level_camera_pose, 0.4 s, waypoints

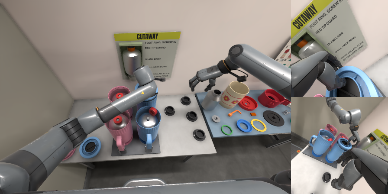R 286 491 434, 0 100 0, -99 0 15, 52, tips 17 12 124, 27 82 125, 6 81 124, -13 40 67. L 3 540 527, 0 99 14, 6 14 -99, 29, tips 17 -23 124, 26 -69 125, 6 -70 124, -13 -42 57. Base. Camera 870, 0 79 61, 100 0 0
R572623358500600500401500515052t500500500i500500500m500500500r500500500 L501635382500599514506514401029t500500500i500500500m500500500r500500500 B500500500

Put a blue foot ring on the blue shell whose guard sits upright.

R572623358500600500401500515053m500499500 L501637381500600507506507400014t502478494i499512497m500510496r500501501
